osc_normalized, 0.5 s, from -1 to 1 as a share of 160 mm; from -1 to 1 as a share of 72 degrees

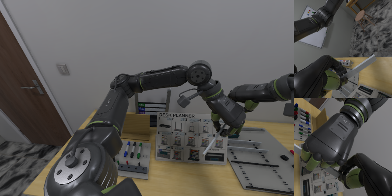R 529 124 422, 31 5 -95, -2 100 5, 0, tips 15 40 124, 24 53 125, 6 54 125, -10 43 56, -22 42 51. L 439 121 386, 33 0 -94, -2 100 -1, 0, tips 15 -40 125, 24 -55 125, 6 -55 126, -9 -40 59, -21 -40 54. Base. Head 53 31. Camera 78 74 675, 51 68 -52, 80 -60 0

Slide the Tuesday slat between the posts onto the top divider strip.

[0.000, 0.000, 0.000, 0.000, 0.000, 0.000, 0.78, -0.035, -0.307, 0.160, 0.044, 0.208, 0.096, 0.010, 0.195, 0.102, 0.001, -0.002, 0.011, 0.000, 0.000, 0.000, 0.000, 0.000, 0.000, 0.000, 0.000, 0.000, 1.00, 0.042, -0.179, -0.175, -0.023, 0.102, -0.061, -0.008, 0.095, -0.075, -0.006, -0.006, -0.007, -0.002, -0.006, -0.006, 0.000, 0.000, 0.000, 0.000, 0.000]
